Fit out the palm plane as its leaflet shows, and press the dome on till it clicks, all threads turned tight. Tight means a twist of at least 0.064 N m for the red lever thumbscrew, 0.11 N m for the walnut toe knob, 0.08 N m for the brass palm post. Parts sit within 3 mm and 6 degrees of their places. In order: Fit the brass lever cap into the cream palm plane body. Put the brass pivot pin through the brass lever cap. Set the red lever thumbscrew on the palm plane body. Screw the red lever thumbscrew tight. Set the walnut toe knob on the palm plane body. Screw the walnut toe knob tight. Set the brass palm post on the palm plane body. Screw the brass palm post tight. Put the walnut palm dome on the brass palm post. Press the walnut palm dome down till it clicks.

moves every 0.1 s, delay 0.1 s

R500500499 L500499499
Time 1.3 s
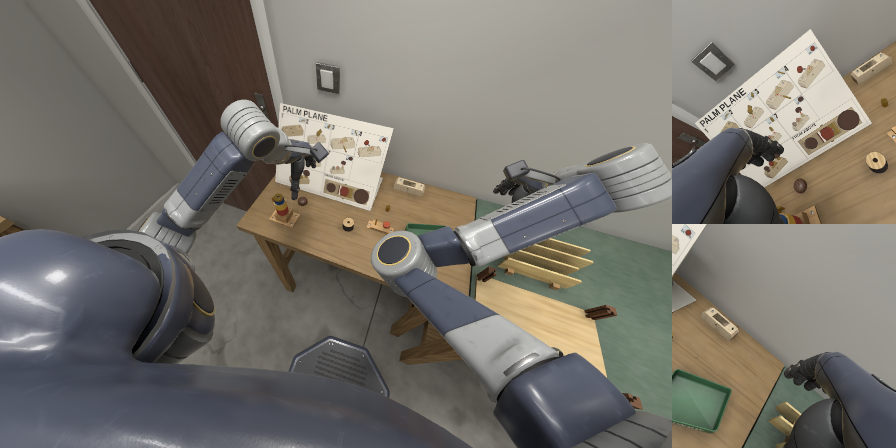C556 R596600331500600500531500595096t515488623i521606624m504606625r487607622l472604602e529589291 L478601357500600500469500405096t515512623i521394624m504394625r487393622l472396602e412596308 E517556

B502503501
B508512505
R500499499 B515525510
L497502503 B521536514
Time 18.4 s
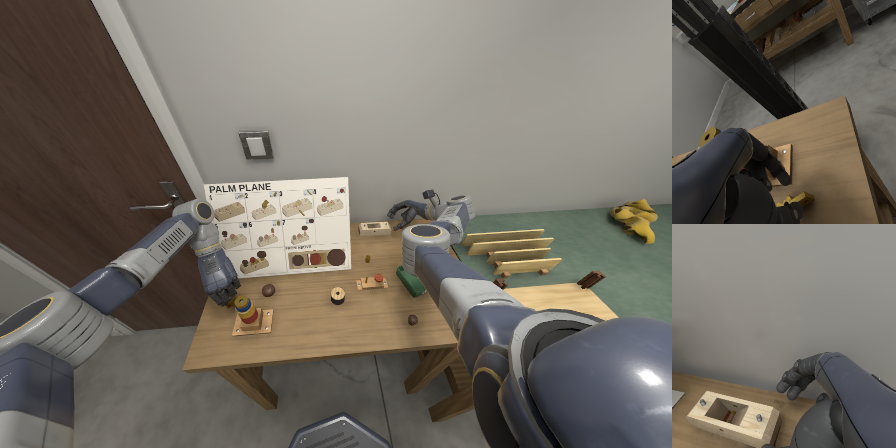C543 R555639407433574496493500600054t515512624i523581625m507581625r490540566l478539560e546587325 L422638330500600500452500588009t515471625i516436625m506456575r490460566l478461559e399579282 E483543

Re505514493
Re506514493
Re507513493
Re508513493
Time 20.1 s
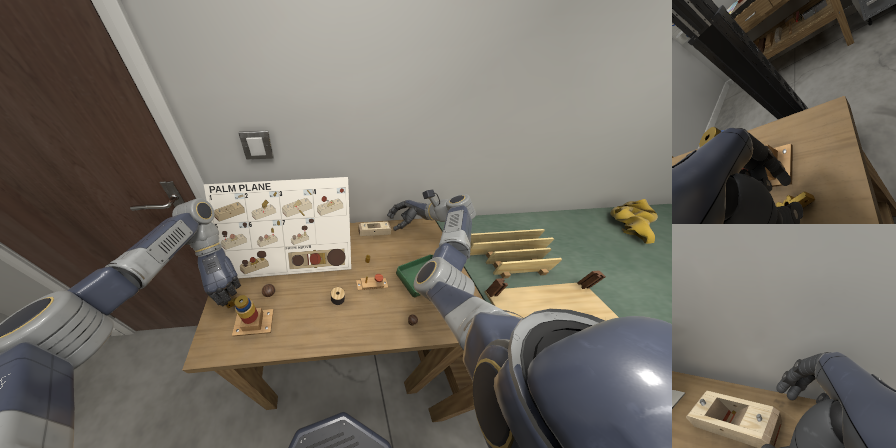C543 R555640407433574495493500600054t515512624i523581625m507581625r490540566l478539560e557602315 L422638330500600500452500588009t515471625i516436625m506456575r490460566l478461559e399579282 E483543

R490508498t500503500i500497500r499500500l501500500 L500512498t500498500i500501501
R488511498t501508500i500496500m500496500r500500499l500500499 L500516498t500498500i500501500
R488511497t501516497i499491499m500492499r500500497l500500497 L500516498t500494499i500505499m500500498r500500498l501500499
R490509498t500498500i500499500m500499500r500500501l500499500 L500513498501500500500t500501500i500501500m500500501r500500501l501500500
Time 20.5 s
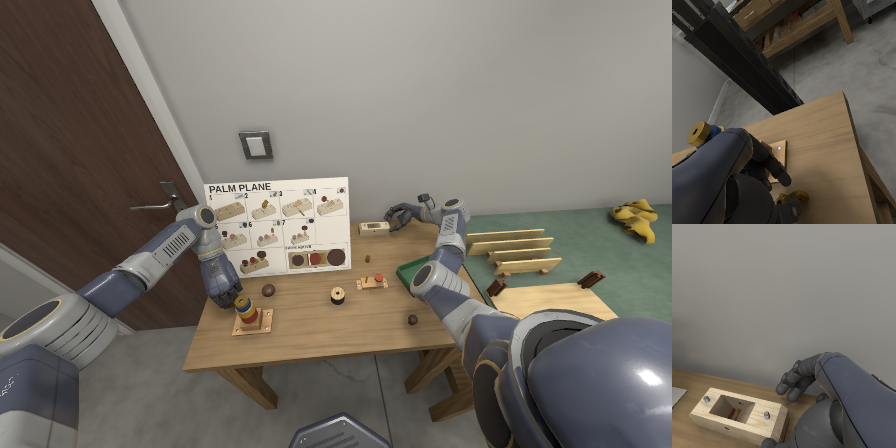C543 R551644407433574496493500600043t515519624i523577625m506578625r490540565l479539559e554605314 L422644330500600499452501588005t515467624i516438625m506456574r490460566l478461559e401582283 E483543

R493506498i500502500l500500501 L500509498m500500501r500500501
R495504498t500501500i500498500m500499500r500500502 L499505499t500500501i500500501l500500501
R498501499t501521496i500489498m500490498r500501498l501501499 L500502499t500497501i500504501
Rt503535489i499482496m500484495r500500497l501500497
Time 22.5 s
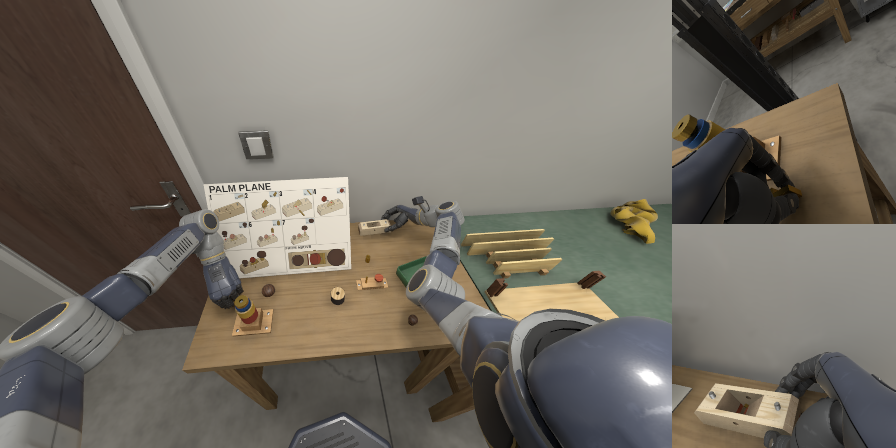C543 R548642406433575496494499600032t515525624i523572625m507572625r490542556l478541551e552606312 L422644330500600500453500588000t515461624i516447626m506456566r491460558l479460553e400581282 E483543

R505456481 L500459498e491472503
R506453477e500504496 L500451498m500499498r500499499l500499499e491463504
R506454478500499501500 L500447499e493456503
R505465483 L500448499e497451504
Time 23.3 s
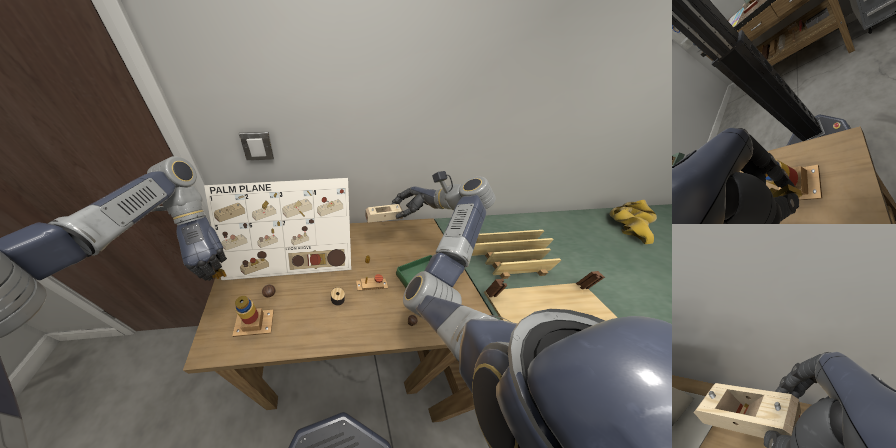C543 R551616395433574496493499600032t515525624i523572625m507572625r490542556l478541551e551609311 L422608330500600500453500588000t515461624i516447625m506455562r490457556l478458551e395549283 E483543

R500498499
L500499498
hold
hold
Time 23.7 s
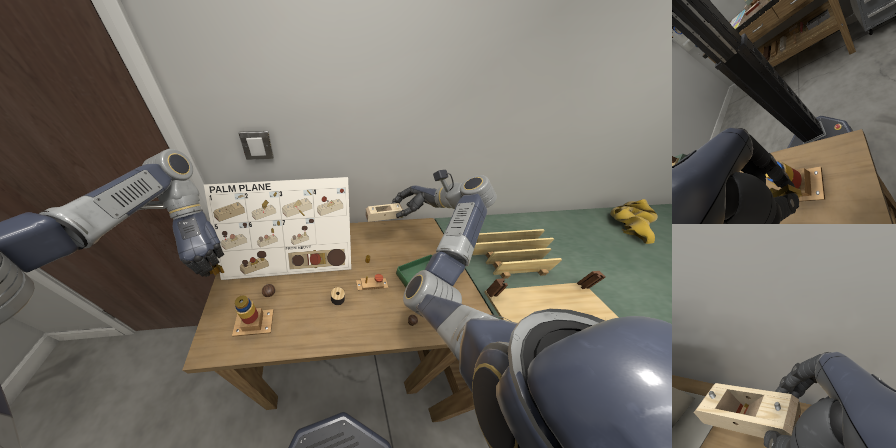C543 R552615395433574496493499600032t515525624i523572625m507572625r490542556l478541551e551608311 L422607330500600500453500588000t515461624i516447625m506455562r490457556l478458551e396549283 E483543

R500499499 B498502494
B494505485
B489509474
B484512463
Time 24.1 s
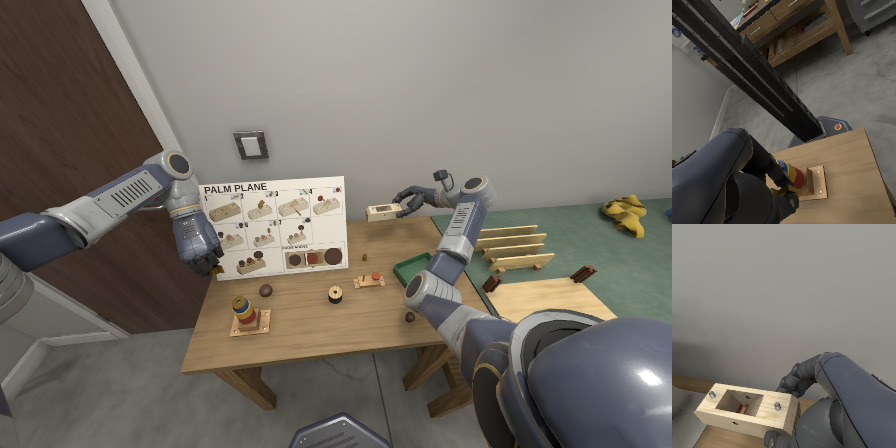C543 R552616394433574496493499600032t515525624i523572625m507572625r490542556l478541551e551608310 L422607330500600500453500588000t515461624i516447625m506455562r490457556l478458551e396549282 E483543

B481515453
B478518445
B475521438
B472523432
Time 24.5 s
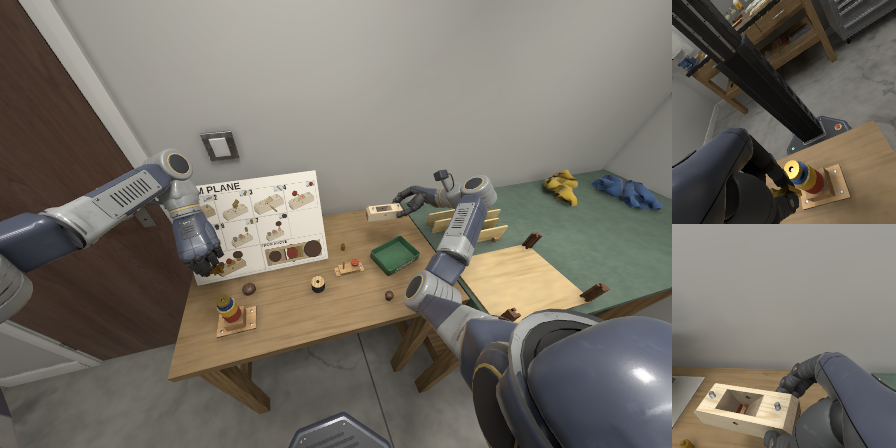C543 R552616395433574496493499600032t515525624i523572625m507572625r490542556l478541551e551608311 L422607330500600500453500588000t515461624i516447625m506455562r490457556l478458551e395549282 E483543

B471524427
B470525424
B469526423
B469526423
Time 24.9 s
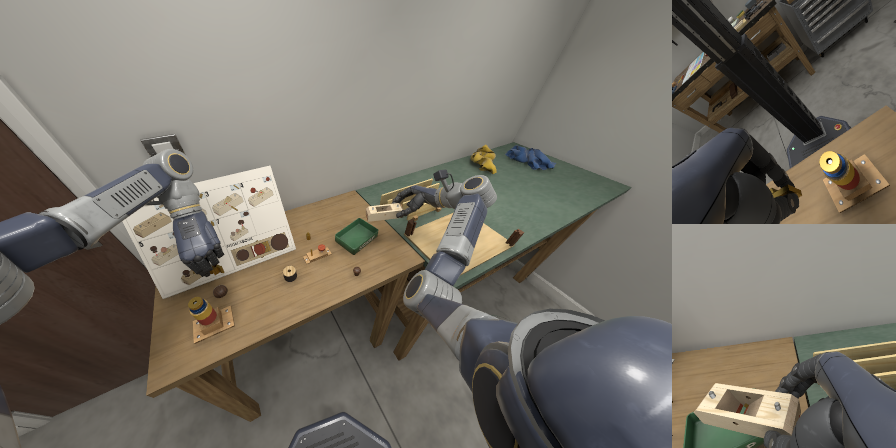C543 R552616395433574496493499600032t515525624i523572625m507572625r490542556l478541551e551608311 L422607330500600500453500588000t515461624i516447625m506455562r490457556l478458551e395549283 E483543

B471525425
B472524428
B473523433
L499500499 B475520439
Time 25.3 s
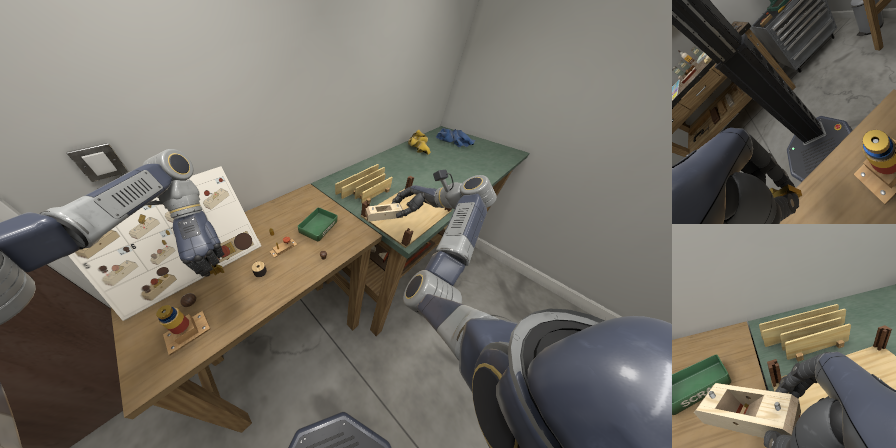C543 R552616395433574496493499600032t515525624i523572625m507572625r490542556l478541551e551608311 L422607330500600500453500588000t515461624i516447625m506455562r490457556l478458551e396549283 E483543

Lt503487496i502511496 B479517447
B482514456
B486511466
B490508476
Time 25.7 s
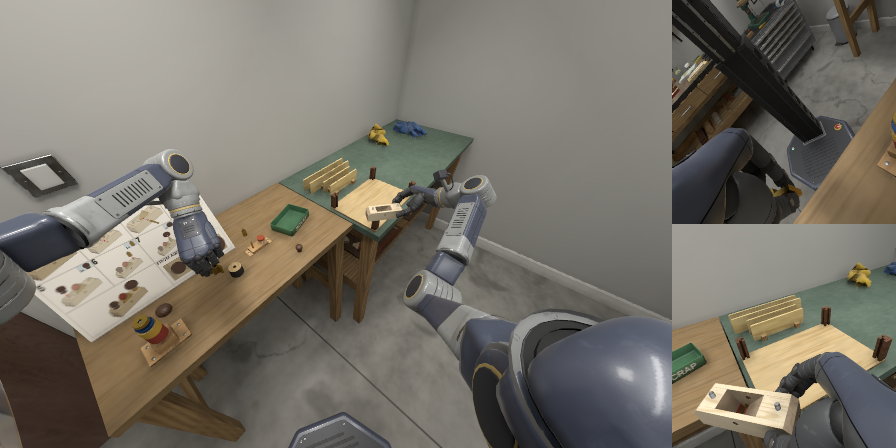C543 R552615395433574496493499600032t515525624i523572625m507572625r490542556l478541551e551608312 L422607330500600500453500588000t516461624i516446626m506455562r490457556l478458551e396549284 E483543

Rt505536485i499481494r499501500 B495505487
hold
hold
hold
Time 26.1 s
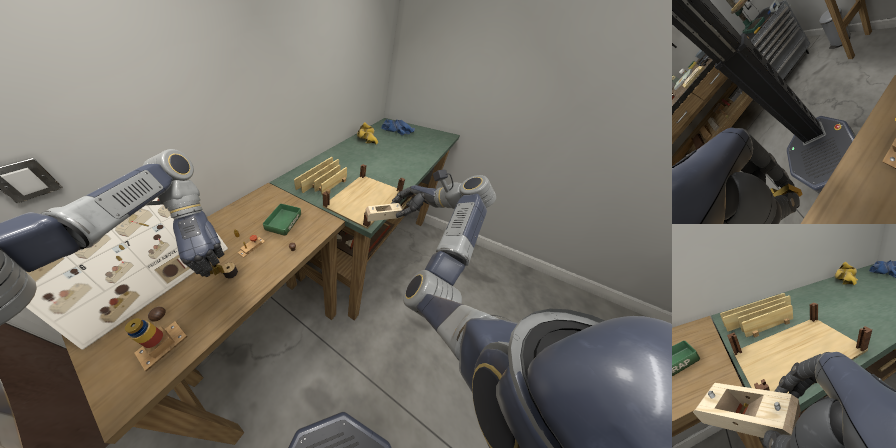C543 R552616395433574496493499600032t516525624i524572625m507572625r490543556l478541551e551608311 L422607330500600500453500588000t516461624i517446626m506455562r490457556l478458551e396549283 E483543

hold
hold
hold
hold
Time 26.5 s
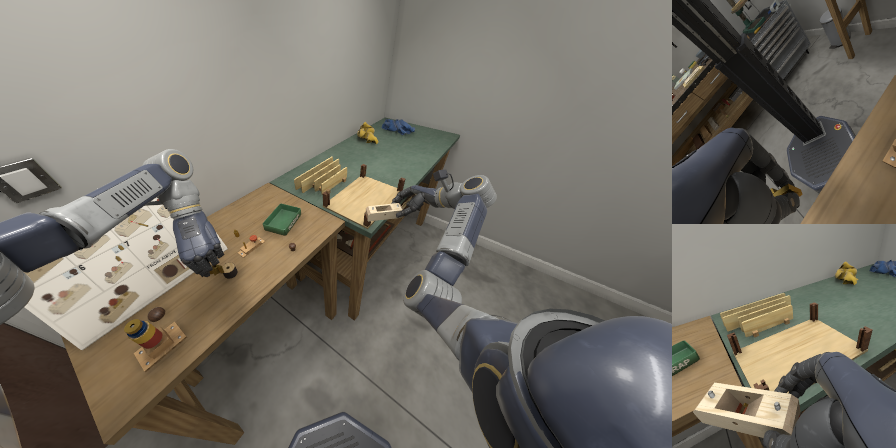C543 R552615395433574496493499600032t516525624i524572625m507572625r490543556l478541551e551608311 L422607330500600500453500588000t516461624i517446626m506455562r490457556l478458551e396549283 E483543

hold
hold
hold
E507500
E529500
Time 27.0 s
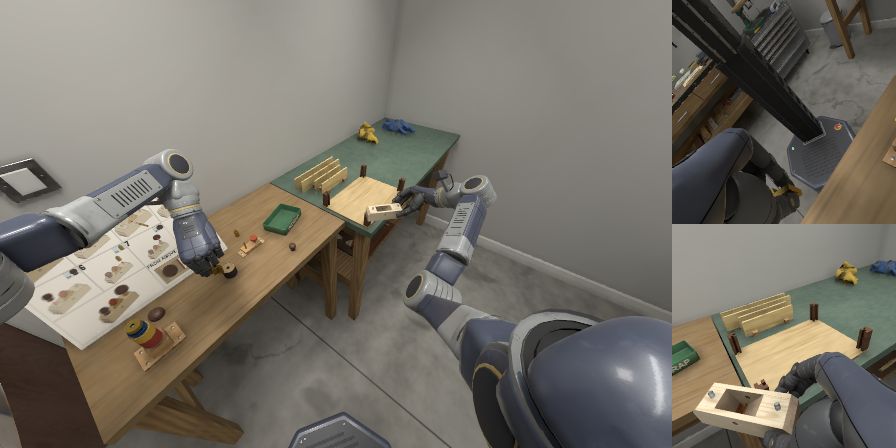C543 R552616395433574496493499600032t516525624i524572625m507572625r490543556l478541551e551608311 L422607330500600500453500588000t516461624i517446626m506455562r490457556l478458551e396549283 E483543

E557500
E578500
E579500
E559500
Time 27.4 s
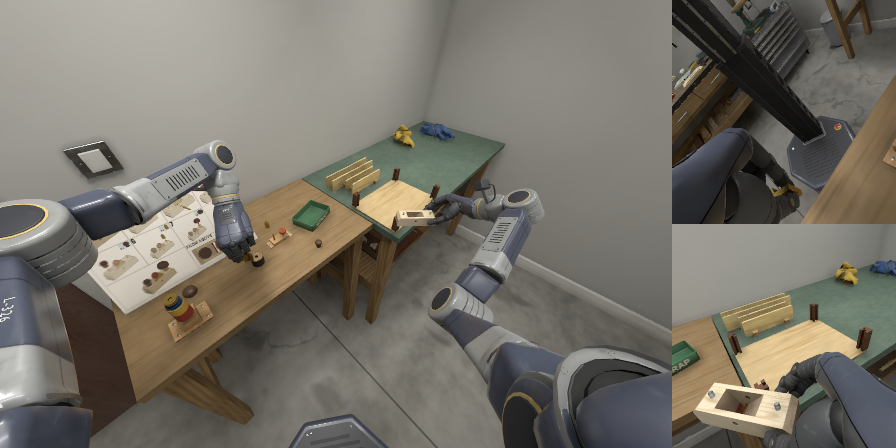C543 R590616377434574512517499599032t516525624i524572625m507572625r490543556l478541551e569608296 L448607345500600500476500597000t516461624i517446626m506455562r490457556l478458551e411549306 E497543

hold
hold
hold
hold
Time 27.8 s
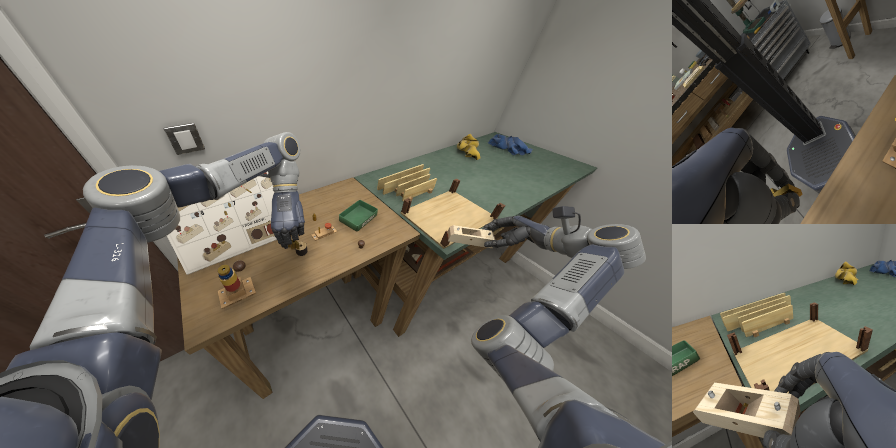C543 R611616361437574522532499595032t516525624i524572625m507572625r490543556l478541551e578608284 L467607352500600500491500600000t516461624i517446626m506455562r490457556l478458551e424549319 E506543

hold
hold
L501498498498496500500e504497500
L503496497495491500500e507495501
L506494496491484499500e509494502
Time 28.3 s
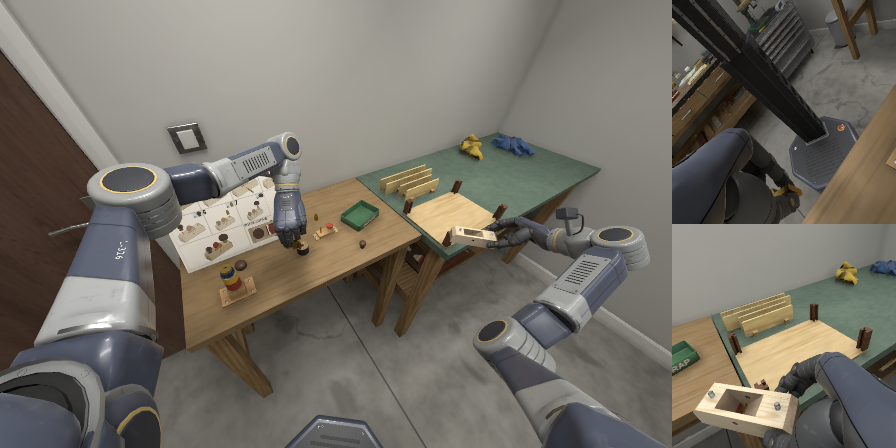C543 R612615361437574522533499595032t516525624i524572625m507572625r490543556l478541551e578608284 L468606351500600496485504599000t516461624i517446626m506455562r490457556l478458551e425547319 E506543

R498499499t506536485 L508493495487478499500e508497501
R491498498501499500500 L509493494485473499500e503501501
R481497497503498500500 L509493494484471499500e494512500
R466497496506495501500 L507493494483470499500e483527498
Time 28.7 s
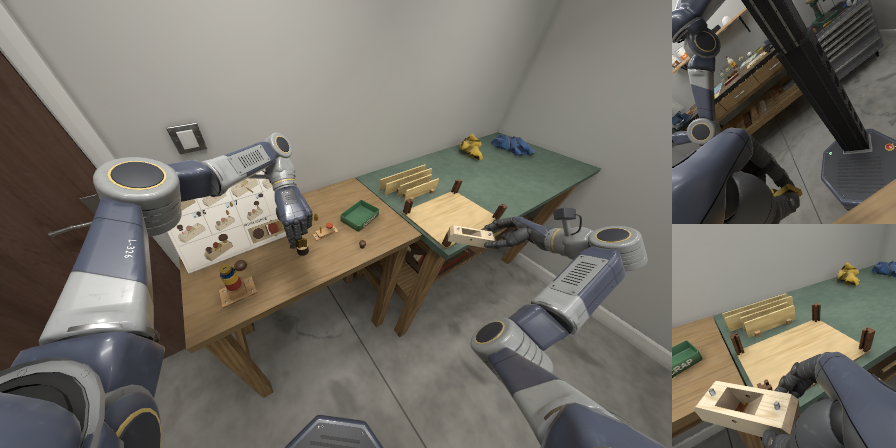C543 R608615361437574523531497595032t518525624i524572625m507572625r490543556l478541551e575610283 L472603349506597476449524582000t516461624i517446626m506455562r490457556l478458551e425548319 E506543

R451496495509492501500 L506493493483470499500e475532494
R442495494511490501500e484512493 L506493493483470499500e472532489
R439494494512489502500e470519483 L507493493483471499500e471534485
R439495494513490502500 L508493493483471500500e471536481
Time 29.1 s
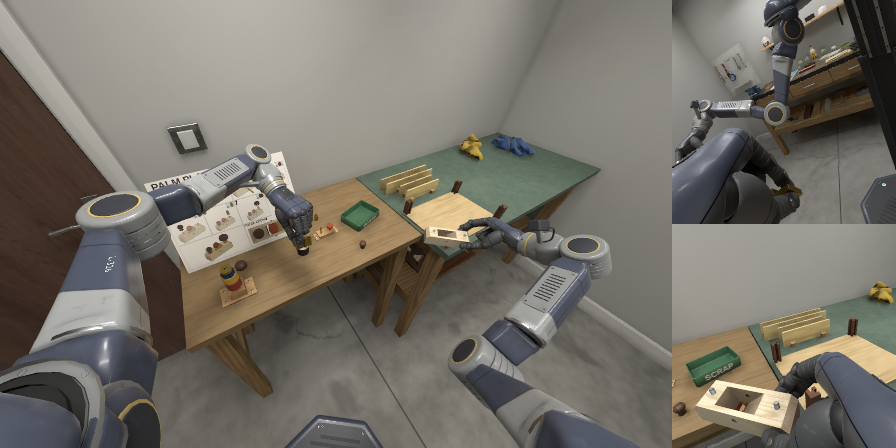C543 R584614359432569525517483597032t518525624i524572625m507572625r490543556l478541551e564619277 L477600346523588457420542543000t516461624i517446626m506455562r490457556l478458551e412562314 E506543

R439496494513489502500 L508493492483470500500e470538476
R439495494513488502500 L508493492483470499500e471540470
R439495494513489503500 L508493492483470499500e474536468
R439495494513489503500t503536485 L508493492483470499500e473524466
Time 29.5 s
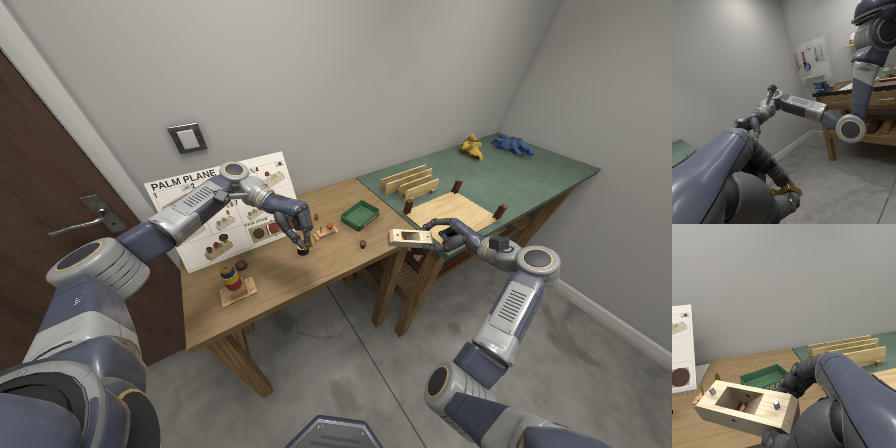C543 R557611357427563526502464593032t518525624i524572625m507572625r490543556l478541551e553626267 L481597343544575451412546492000t516461624i517446626m506455562r490457556l478458551e399578302 E506543

R440495494513489502500 L508493492484470499500
R440495494513489502500 L508493491483470500500
R440495494512489502500 L509494490483470500500e476502464
R440496495512489502500 L509494490483470499500e477493466
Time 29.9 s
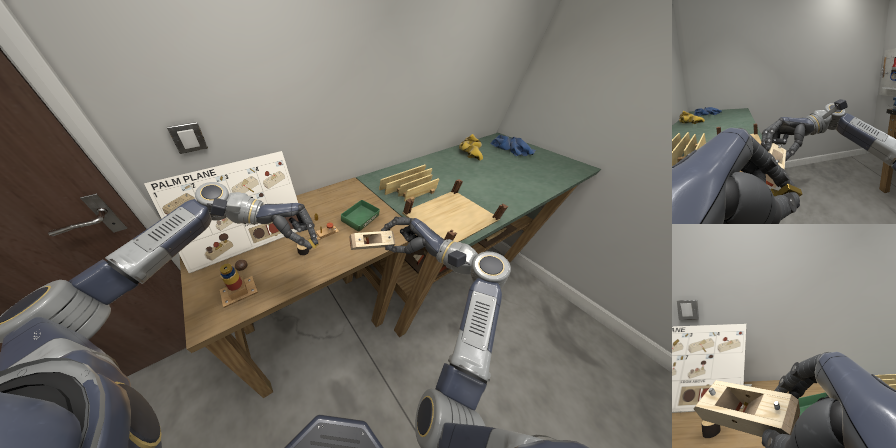C543 R529609356421556524488447584032t517525624i524572625m507572625r490543556l478541551e547629259 L486593340566563459427538443000t516461624i517446626m506455562r490457556l478458551e388582286 E506543

R441496495513489502500 L509494490484470499500e478482470
R444495495512490502500 L509496492485473500500
R449496495510492502500 L508498495487478500500
R463497496507494501500 L506502501492485499500
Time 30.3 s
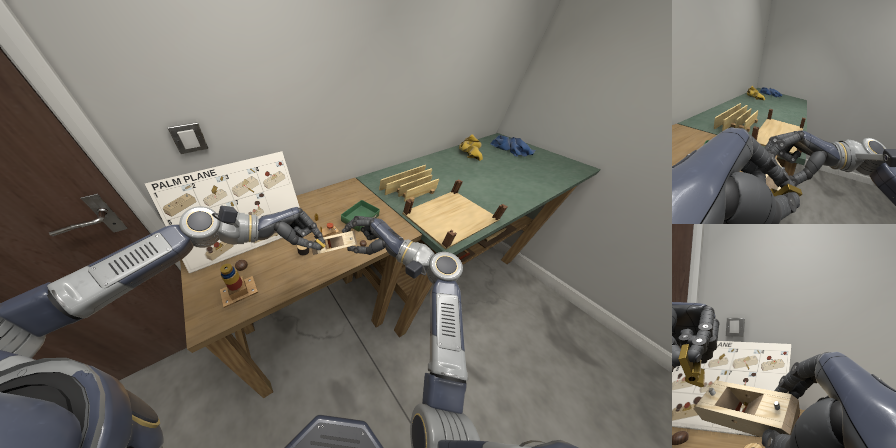C543 R504607354416550521477432570032t517525624i524572625m507572625r490543556l478541551e544630256 L490592338579555474457521412000t516461624i517446626m506455562r490457556l478458551e380571277 E506543

R478498497504497501500 L503507505496492500500
R490498498t502536485 L502507505498496500500
L501505504
hold
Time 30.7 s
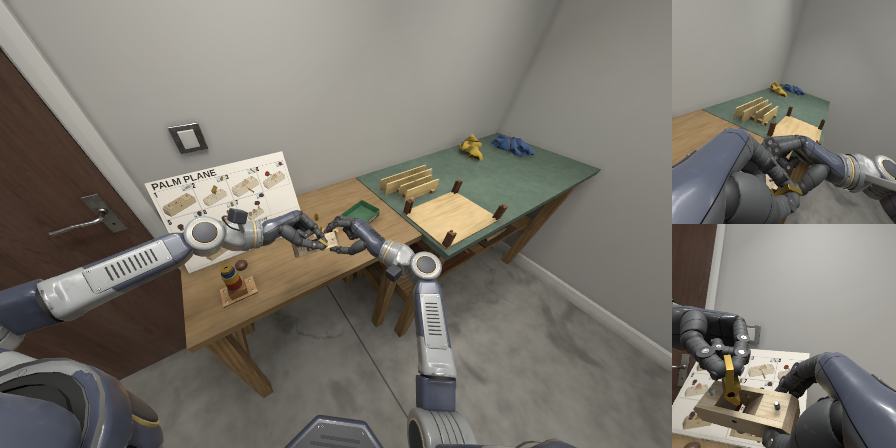C543 R497607354415549521476430567032t516525624i524571625m507572625r490543556l478541551e543629256 L490594340582553479465518408000t516461624i516446626m506455562r490457556l478458551e380570277 E506543

hold
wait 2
R502499499
R503499499 L502499499
R503499499
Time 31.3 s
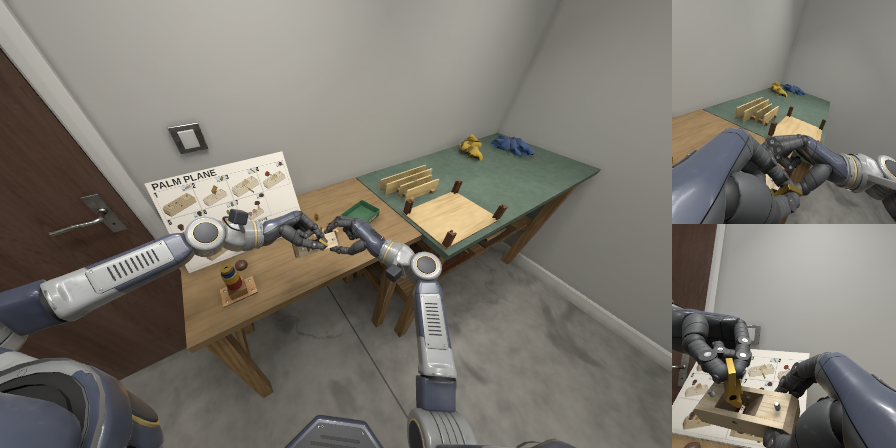C543 R498607354415549521476430567032t516525624i524571625m507572625r490543556l478541551e544630256 L490595340582554479465518408000t516461624i516446626m506455562r490457556l478458551e380570277 E506543

hold
hold
hold
L500500500501498502500
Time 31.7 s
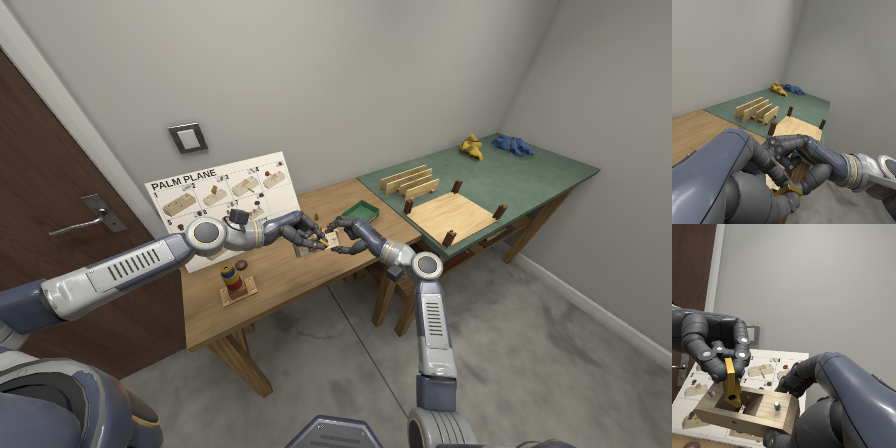C543 R498607354415549521476430567032t516525624i524571625m507572625r490543556l478541551e544630256 L491595340582554479465518408000t516461624i516446626m506455562r490457556l478458551e380570277 E506543

L499500501501496503500
L499501502501496503500
L499502503501496502500
L499503504500498502500
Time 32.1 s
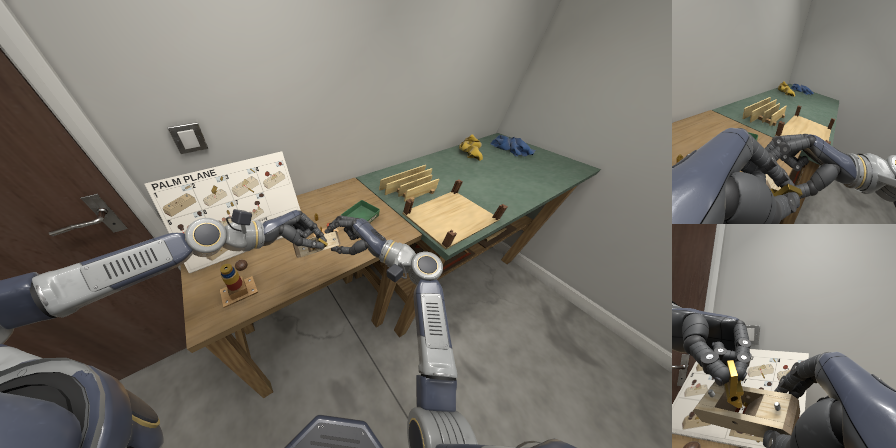C543 R498607354415549521476430567032t516525624i524571625m507572625r490543556l478541551e543630256 L490595342581557485469518406000t516461624i517446626m506455562r490457556l478458551e379563278 E506543

L499504504499502504500
L501503504496509508500
L504501503494514513500e512480527
L505499503494517515500e518474532
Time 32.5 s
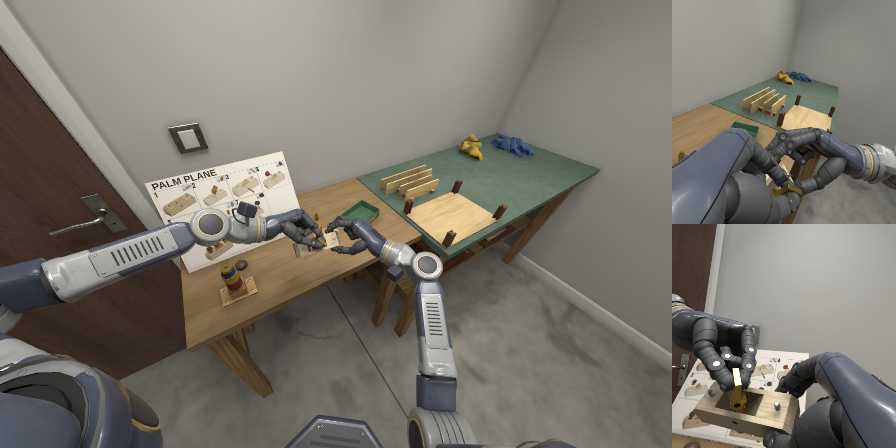C543 R498607354416549521476430567032t516525624i524571625m507572625r490543556l478541551e544630256 L490598344571565472457508410000t516461624i517446626m506455562r490457556l478458551e383559285 E506543

L506498502493518516500
L506498501492518517500
L505499501493518517500
L504500502494516514500
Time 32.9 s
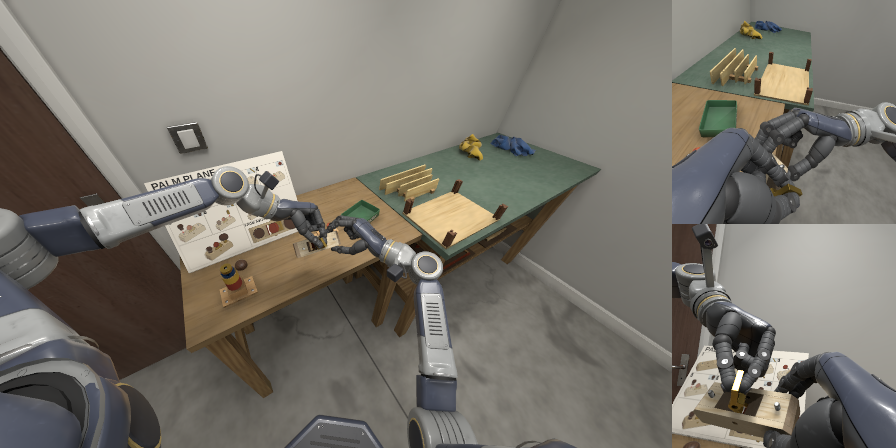C543 R498607354415549521476430567032t516525624i524571625m507572625r490543556l478541551e543629256 L490598344542575449435485426000t516461624i517446626m506455562r490457556l478458551e394549299 E506543

L504501502495512511500
L502503503497507506500
L500505503
L499504503
